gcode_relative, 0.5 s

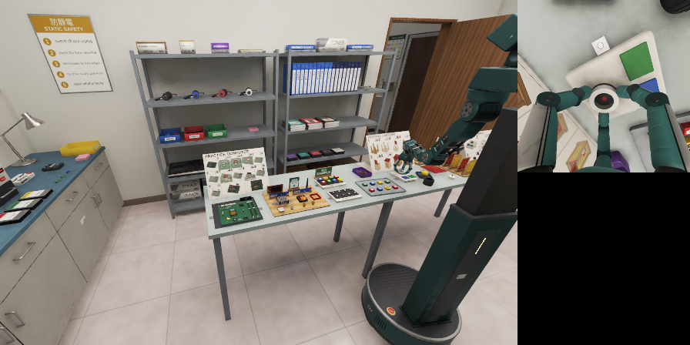R 545 -145 46, 0 0 -100, -67 74 0, 43, tips 0 -30 152, 26 15 152, -26 15 152. Base. Camera -782 1083 810, 88 -9 -46, -11 -99 -2

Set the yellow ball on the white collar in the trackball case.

G91 G1 X0.0 Y0.0 Z0.0 A0.0 B0.0 C0.0 S54.8
M100 (thumb) 0.0 -6.3 0.4
M100 (index) 4.9 3.1 0.3
M100 (middle) -4.9 3.1 0.4
